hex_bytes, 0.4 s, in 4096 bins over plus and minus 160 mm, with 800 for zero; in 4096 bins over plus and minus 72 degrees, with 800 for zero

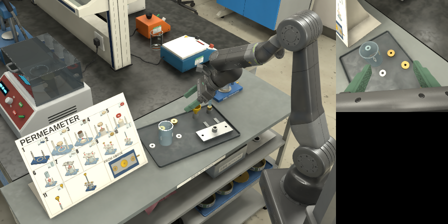R 92 976 1208, -70 72 1, 2 0 100, 80. Base. Camera 1140, 1 65 76, 100 -1 0

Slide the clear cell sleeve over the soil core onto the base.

89F550A53894803775468800800800
